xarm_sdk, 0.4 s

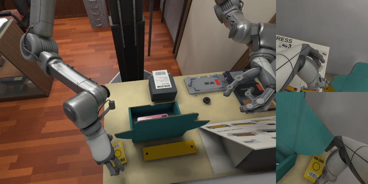R 695 -191 857, 0 17 -98, 100 9 2, 104, tips 9 -10 133, 26 112 135, 7 113 135, -11 44 71. L 665 224 1038, 22 -77 -60, -97 -17 -15, 48, tips 13 -19 134, 26 -83 135, 7 -83 135, -11 -44 71. Base. Camera 810 -116 1423, -54 10 -84, 22 98 -2
right.set_servo_cartesian([695.4, -190.8, 857.2, 178.8, -9.9, 95.4])
right.set_gripper_position(850)
right.move_thumb(8.8, -9.8, 132.9)
right.move_index(25.6, 112.2, 134.7)
right.move_middle(7.1, 112.8, 135.2)
right.move_ring(-10.8, 43.6, 71.1)
left.set_servo_cartesian([665.2, 223.6, 1037.5, -166.4, -51.8, -90.8])
left.set_gripper_position(390)
left.move_thumb(13.4, -19.0, 133.7)
left.move_index(26.0, -82.6, 135.2)
left.move_middle(6.9, -83.0, 135.4)
left.move_ring(-11.2, -43.9, 71.0)
base.move(0.0, 0.0, 0.0)

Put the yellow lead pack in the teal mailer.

right.set_servo_cartesian([694.6, -190.8, 843.1, 178.9, -9.9, 94.9])
right.set_gripper_position(836)
right.move_thumb(8.8, -7.8, 133.9)
right.move_index(25.6, 110.2, 135.7)
right.move_middle(7.1, 109.8, 135.2)
right.move_ring(-10.9, 43.0, 71.7)
left.set_servo_cartesian([665.2, 222.8, 1037.5, -166.3, -51.8, -90.9])
left.set_gripper_position(318)
left.move_thumb(14.4, -23.1, 133.7)
left.move_index(26.0, -77.6, 135.2)
left.move_middle(6.9, -77.7, 135.4)
left.move_ring(-11.3, -43.9, 71.1)
base.move(0.0, 0.1, 0.0)
